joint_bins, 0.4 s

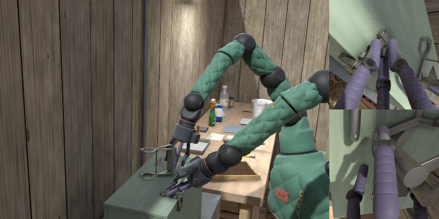R joints 0 26 5 104 -36 31 -64, 594 -209 1225, 31 2 -95, 95 0 31, 62. L joints -8 41 14 87 -96 -13 -34, 702 -30 1210, 54 -55 -64, 45 -45 77, 12. Torso joints 462. Camera 1268 1025 1800, -44 -86 -25, -90 44 3

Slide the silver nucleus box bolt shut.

129 129 128 128 128 127 128 208 128 126 128 130 127 129 127 91 128
